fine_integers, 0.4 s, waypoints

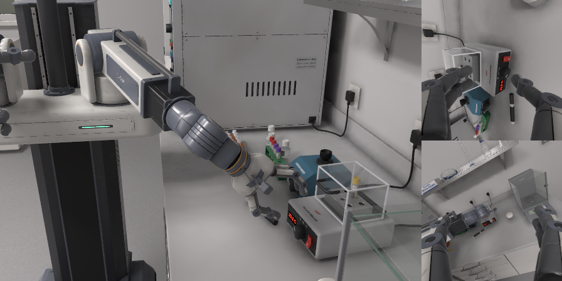R 594 81 466, -3 98 -18, 92 -5 -39, 126, tips 0 -75 146, 12 74 147, -12 74 147. L 455 546 161, -10 73 -67, 9 -67 -74, 59, tips 0 39 146, 12 -37 147, -12 -37 147. Camera 1181 276 612, -91 13 -38, 14 99 0
59401,8126,46566,-15101,-10233,-8198,12610,0,-7487,14559,1152,7361,14675,-1151,7361,14675,45534,54553,16088,-23070,-1501,711,5914,0,3876,14561,1151,-3747,14660,-1151,-3749,14653

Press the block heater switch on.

59365,8188,46598,-15096,-10235,-8200,12610,0,-7487,14560,1151,7361,14675,-1151,7361,14675,45793,53494,19288,-23024,-1510,725,5935,0,3903,14562,1152,-3785,14664,-1152,-3688,14656
